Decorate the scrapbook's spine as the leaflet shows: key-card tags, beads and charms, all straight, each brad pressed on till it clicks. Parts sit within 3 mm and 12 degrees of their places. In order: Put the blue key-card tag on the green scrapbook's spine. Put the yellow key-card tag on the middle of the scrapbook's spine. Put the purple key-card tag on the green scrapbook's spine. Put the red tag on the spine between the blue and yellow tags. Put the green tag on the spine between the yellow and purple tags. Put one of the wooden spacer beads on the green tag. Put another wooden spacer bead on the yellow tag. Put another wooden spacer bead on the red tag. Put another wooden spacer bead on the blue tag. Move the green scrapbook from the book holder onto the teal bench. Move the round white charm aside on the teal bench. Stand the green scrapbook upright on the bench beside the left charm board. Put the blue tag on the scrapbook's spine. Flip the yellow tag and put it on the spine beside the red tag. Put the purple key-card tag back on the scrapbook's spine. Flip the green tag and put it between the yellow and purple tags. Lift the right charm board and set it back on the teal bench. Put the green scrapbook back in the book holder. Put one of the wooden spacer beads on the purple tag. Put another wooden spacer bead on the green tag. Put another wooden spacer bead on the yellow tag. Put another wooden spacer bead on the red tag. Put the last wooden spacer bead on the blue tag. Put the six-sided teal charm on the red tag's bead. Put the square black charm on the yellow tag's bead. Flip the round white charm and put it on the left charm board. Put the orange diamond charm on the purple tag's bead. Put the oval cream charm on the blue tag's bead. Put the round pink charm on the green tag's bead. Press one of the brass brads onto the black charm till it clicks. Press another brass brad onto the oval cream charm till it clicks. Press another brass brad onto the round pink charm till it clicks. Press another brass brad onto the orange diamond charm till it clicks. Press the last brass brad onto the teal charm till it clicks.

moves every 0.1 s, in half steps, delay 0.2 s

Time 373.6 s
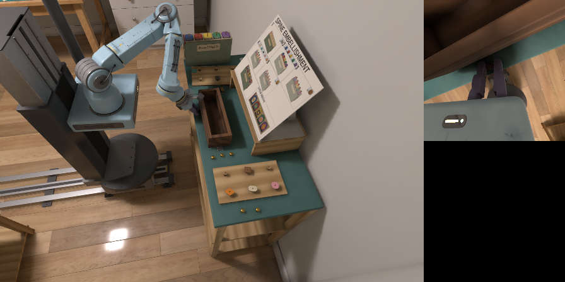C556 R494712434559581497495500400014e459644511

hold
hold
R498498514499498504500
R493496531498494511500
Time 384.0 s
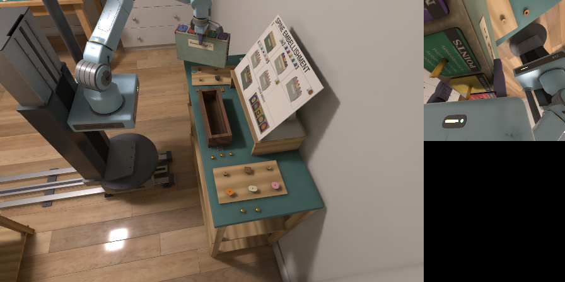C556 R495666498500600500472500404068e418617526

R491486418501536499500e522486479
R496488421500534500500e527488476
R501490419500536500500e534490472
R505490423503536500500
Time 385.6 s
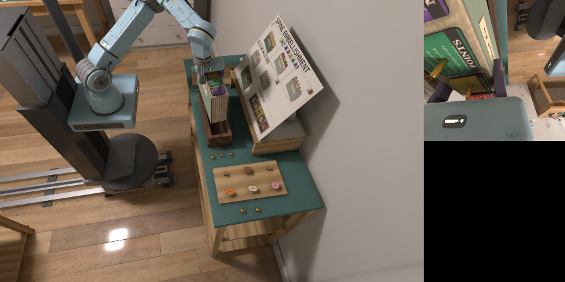C556 R501664430504600499403503476068e451614497

R504496487500504494500e508510500
Re499500501
R499492499500500497500
hold
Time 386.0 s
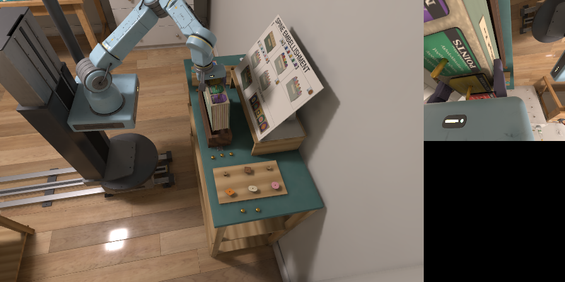C556 R503665423508600497402508481068e455616494

R499496501
R500504503498500496500
R500512506
R499514504
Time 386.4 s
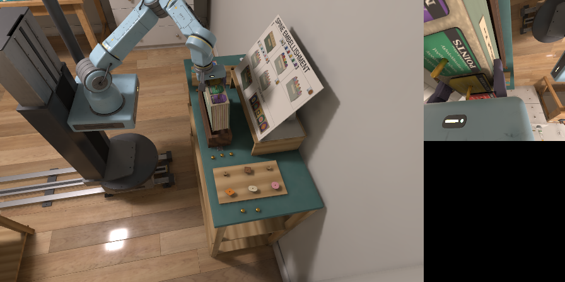C556 R503665423508600497402508481068e455616494

R496510504
R493504505
R490498508503498497500
R490494505
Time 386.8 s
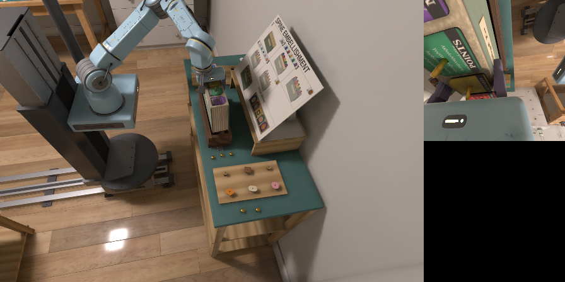C556 R503669424509600496402508481068e456619496

R492496503
R494500500506498500500
R497504497509498502500
R500504497507498507500
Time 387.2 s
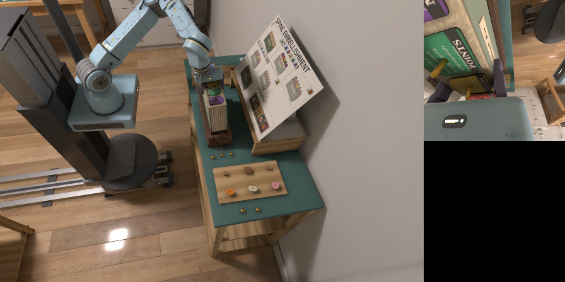C556 R501669424511599497402510482068e455618497

R503502500505498510500
R506502500502498513500
R506502503499498513500
R504504504499498510500
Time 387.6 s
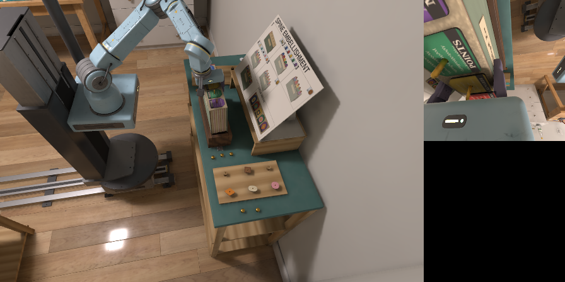C556 R502670424508600500402508482068e456618494

R503504503
R500502500502498504500
R499498501
hold
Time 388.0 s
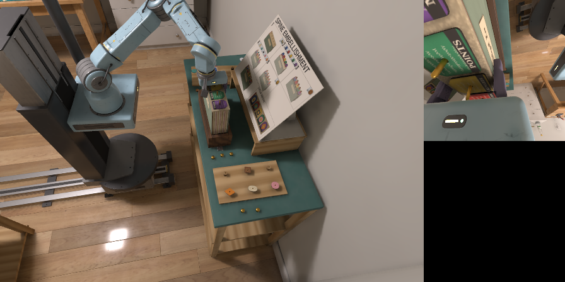C556 R504672424502600500402502482068e458619492

hold
R499506501
R500516500
R503522500
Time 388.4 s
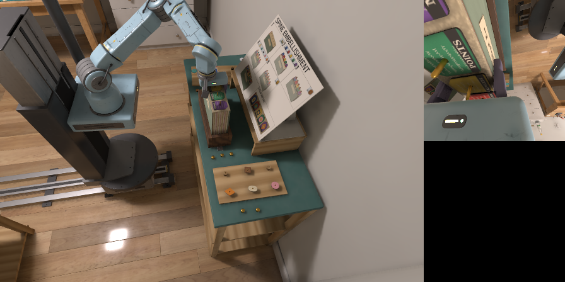C556 R504672424501600500402501482068e458619492

R501522501
R500526500
R500528500
R500524500501500499500
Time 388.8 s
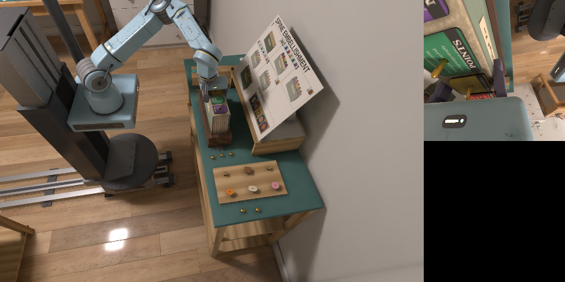C556 R504678424500600500402500481068e460622492

R500520500
R499514501
R499506501
R500500500
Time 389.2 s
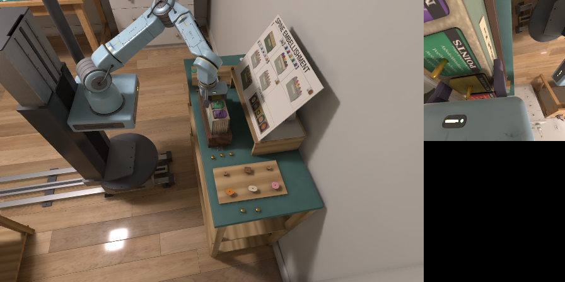C556 R504685424500600500402500481068e462626493

R501504501500500500510
hold
hold
hold
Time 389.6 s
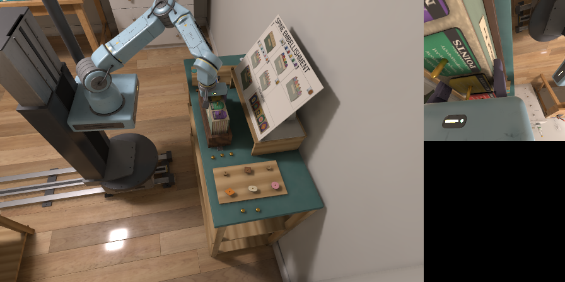C556 R504686424500600500402500481071e462626493

R500502500
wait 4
R497498500
R497484500
R499466499499498499500e492486500
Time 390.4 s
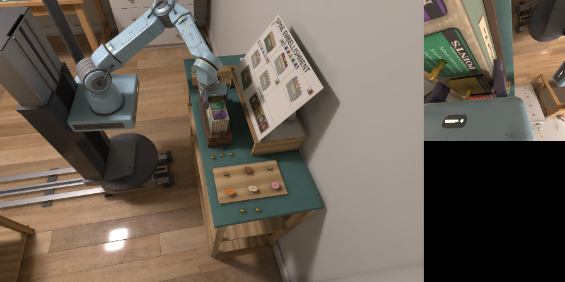C556 R504686424500600500402500481072e462626493

R499442499497492497500e485476502
R493426499496486496500e475466504
R470424494494480492500e464460510
R446428488491476489500e457460520
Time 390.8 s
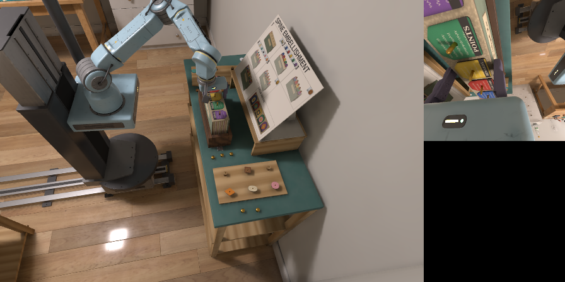C556 R504676423502600499403501477072e460623493

R430438485490474488500e456466525
R429450489490472488460e456472527
R454456518490470488460e449480541
R484462553490468488460e444492555
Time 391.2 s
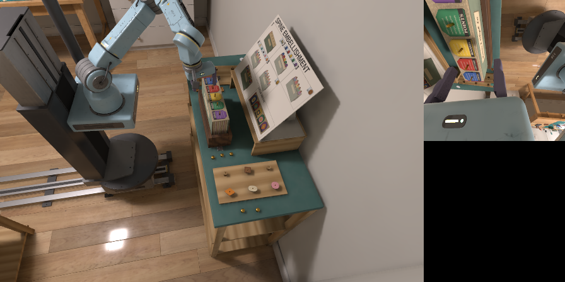C556 R492662421511599493409507460071e452615497

R501476576488468486469e439504566
R502488581488470486500e439514569
R501494582490470488500e439518566
R501500582490470488500e441522562
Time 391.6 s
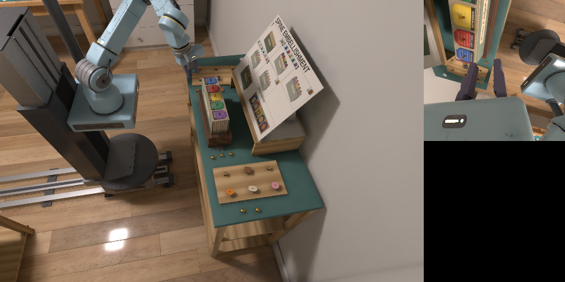C556 R488655433524597489422512438026e439613509

R502504583490468488500e439526561
R504510582488468486500e440530556
R502520578489470485500e443534554
R500532571491470486500e450540549
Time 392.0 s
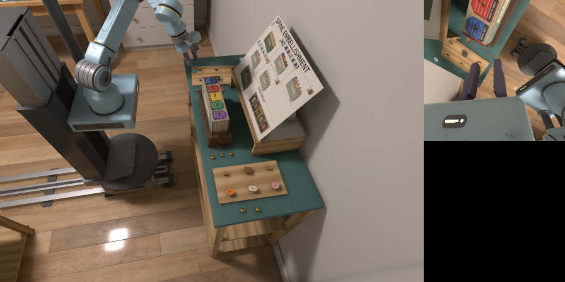C556 R488655451536593488440512421026e426617523

R501550564490470488500
R502564551490470488500
R503578538489468485500
R502586524489468485500e494560530
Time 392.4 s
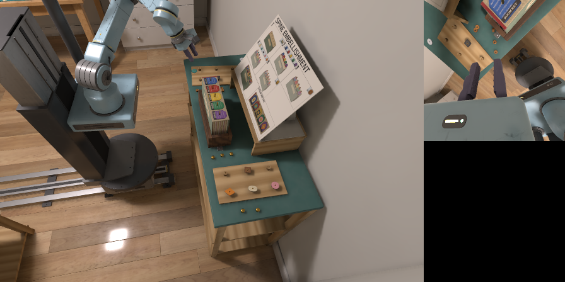C556 R489664466547587490461510408026e415626534

R502594513490470488500e510564525
R502598507490472488500e519566518
R501596501491474489500e525566514
R501590501492476490500e529560507
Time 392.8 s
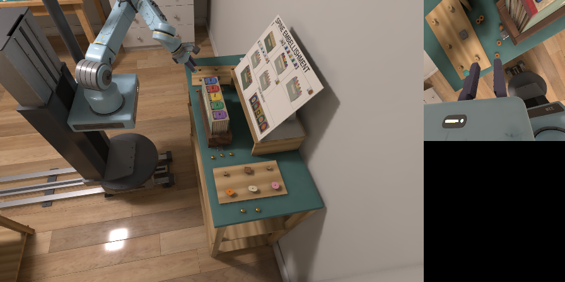C556 R489683471558581495484505401026e413639540

R500580500494482492500e524558506
R500564500495488493500e519548503
R500544500e513534501
R500528500500498500500
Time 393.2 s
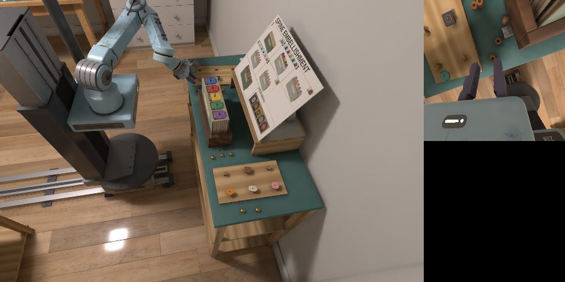C556 R489702471564577500500500400026e418653543

R499514501
hold
hold
hold
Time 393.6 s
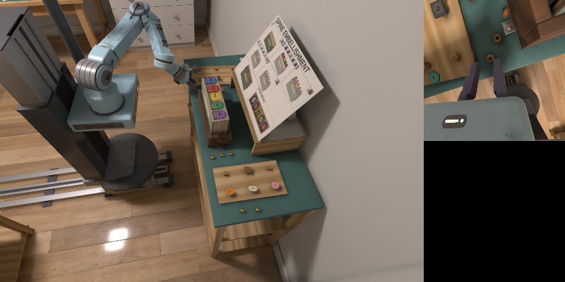C556 R489707471564577501502500400026e420658543

R511514499
R520528499
R518530498
R511526499
R507518504
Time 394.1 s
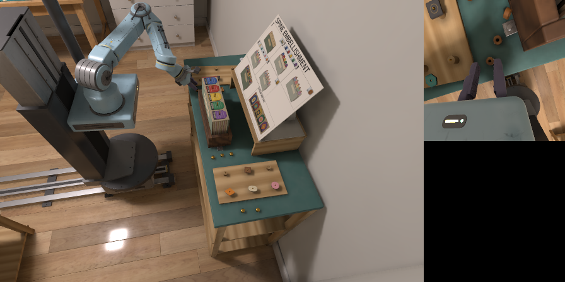C556 R491710471564577501502500400026e422660543

R502508507
hold
R499500501
R500500500500500500486
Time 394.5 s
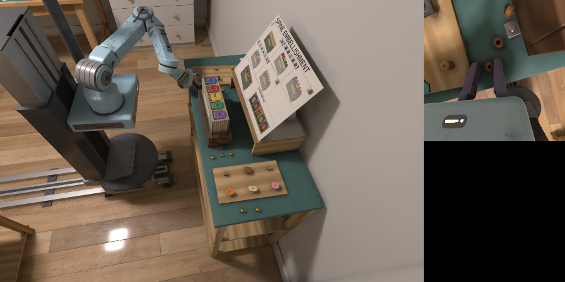C556 R493714472564577501502500400026e423663543

hold
hold
hold
R500500500500500500494
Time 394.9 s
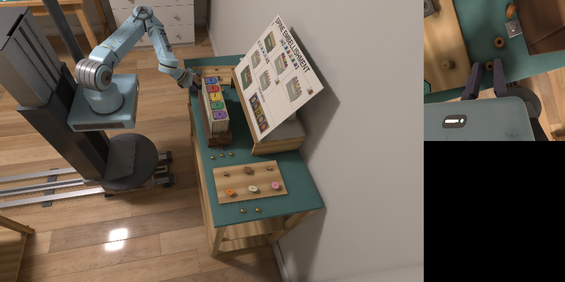C556 R493714472564577501502500400017e423663543

hold
R500498500
R499482499e500494497
R498464493
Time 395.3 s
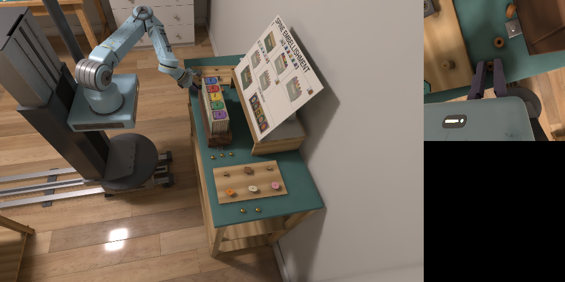C556 R493714472564577501502500400015e423663543

R495442482
R491424468
R488412459e520430475
R490408458e520432469
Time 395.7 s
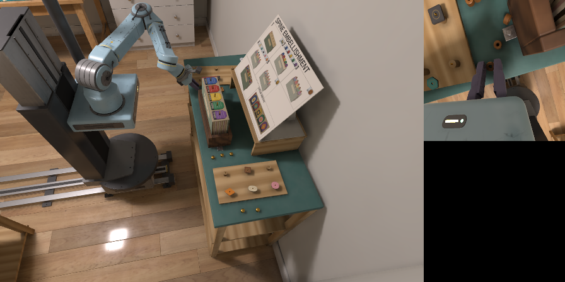C556 R493707470564577501502500400015e423658542

R491406454e520428467
R492408449500500500500e522428461
R500414441e532432453
R508424432e543440444
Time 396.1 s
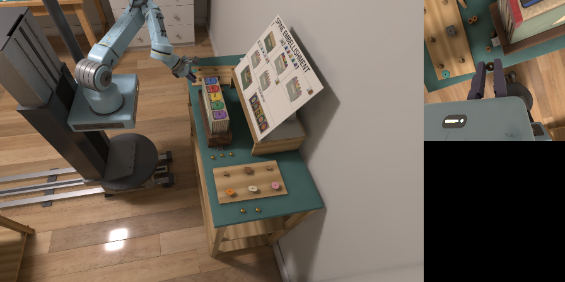C556 R490687460564577501502500400015e427642536

R519436420e555442431
R529448412e563448422
R538464408e568462416
R542480406e570474412
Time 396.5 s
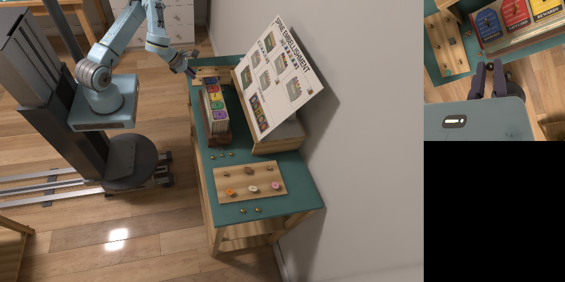C556 R491669445564577501502500400015e436628523

R548490403e570482409
R550498407e564490409
R550502410e558496410
R548502411e553500413
